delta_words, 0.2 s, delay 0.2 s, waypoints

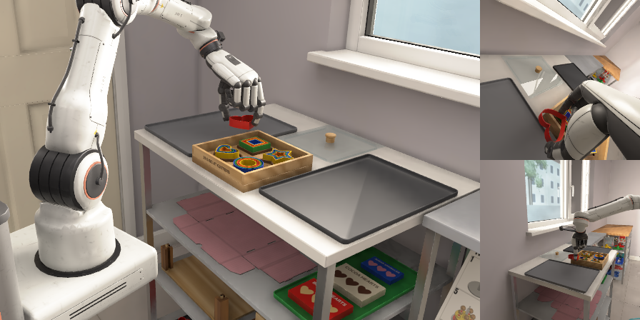R 17 453 1378, 4 100 0, 87 -3 -49, 45, tips 21 20 177, 21 111 178, 9 62 103, -14 57 92, -30 56 84. Base. Camera 1391, 1 39 92, 100 -3 0

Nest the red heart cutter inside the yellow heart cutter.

R left 10 near 40 tipnear 1 cw 26 tipleft 1 close 3t500501500i500499500m500500501r500499499l500500500 B500500500
